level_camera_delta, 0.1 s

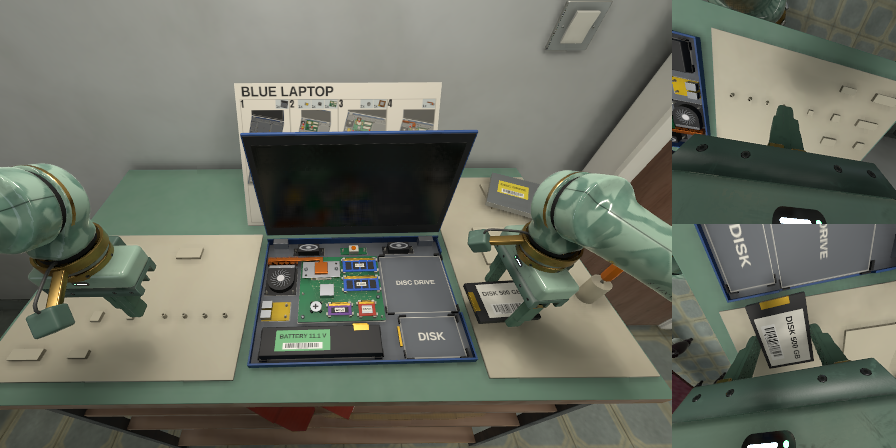R 277 440 241, 1 100 0, -7 0 100, 69. L -298 406 206, 0 100 0, -100 0 -3, 0. Base. Head -1 47. Camera 509, 0 73 68, 100 0 0

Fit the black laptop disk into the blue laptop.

R443502480500503501490 L500500500 B500500500 E499500
